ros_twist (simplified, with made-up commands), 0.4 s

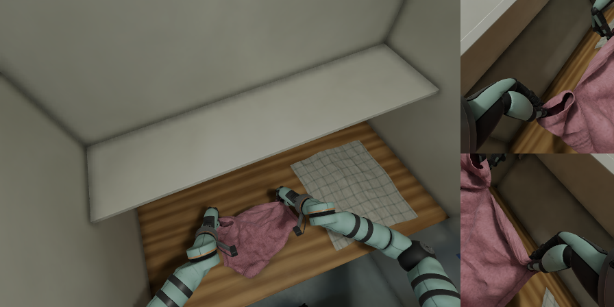R 581 -189 137, 27 6 -96, 94 19 28, 0, tips 13 32 106, 19 43 106, 6 44 105. L 618 46 178, 25 -12 -96, -87 40 -28, 0, tips 13 -32 105, 18 -42 105, 4 -41 105. Base. Camera 333 36 1003, 50 -15 -85, -45 -88 -11

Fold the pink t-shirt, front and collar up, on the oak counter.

right_twist: {linear: {x: 0.091, y: -0.012, z: -0.114}, angular: {x: 0.03, y: -0.12, z: 0.00}}
right_gripper: {position: 0.000}
right_thumb: {thumb_x: 0.000, thumb_y: 0.000, thumb_z: 0.000}
right_index: {index_x: 0.000, index_y: 0.000, index_z: 0.000}
right_middle: {middle_x: 0.000, middle_y: 0.000, middle_z: 0.000}
left_twist: {linear: {x: 0.108, y: -0.010, z: -0.130}, angular: {x: -0.05, y: -0.11, z: 0.00}}
left_gripper: {position: 0.000}
left_thumb: {thumb_x: 0.000, thumb_y: 0.000, thumb_z: 0.000}
left_index: {index_x: 0.000, index_y: 0.000, index_z: 0.000}
left_middle: {middle_x: 0.000, middle_y: 0.000, middle_z: 0.000}
cmd_vel: {linear: {x: 0.000, y: 0.000}, angular: {z: 0.000}}
